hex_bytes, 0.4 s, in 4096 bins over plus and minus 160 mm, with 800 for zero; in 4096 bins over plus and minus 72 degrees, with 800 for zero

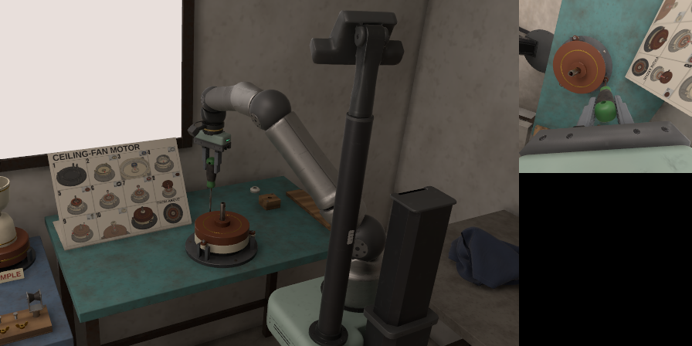R -107 705 1588, 0 100 0, -84 0 54, 32. Camera 1748, 3 41 91, 100 -6 0

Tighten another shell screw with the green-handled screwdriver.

8108088017F77FADB0FFF
